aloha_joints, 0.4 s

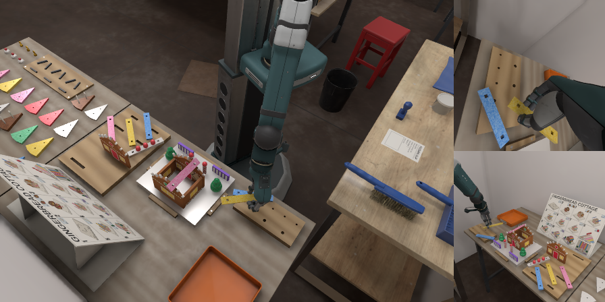R joints 44 35 110 10 -29, 437 -365 91, -31 -11 -95, 91 -34 -25, 18, tips 15 29 125, 20 60 126, 4 62 125. Torso joints 632. Base. Camera 766 -730 941, -49 37 -79, 53 85 7
[0.763, 0.619, 1.914, 0.178, -0.498, 0.18, 0.015, 0.029, 0.125, 0.020, 0.060, 0.126, 0.004, 0.062, 0.125, 0.632, 0.000, 0.000, 0.000]

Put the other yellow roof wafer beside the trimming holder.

[0.664, 0.650, 2.000, -0.099, -0.159, 0.03, 0.018, 0.047, 0.119, 0.021, 0.048, 0.122, 0.005, 0.057, 0.123, 0.632, 0.000, 0.000, 0.000]
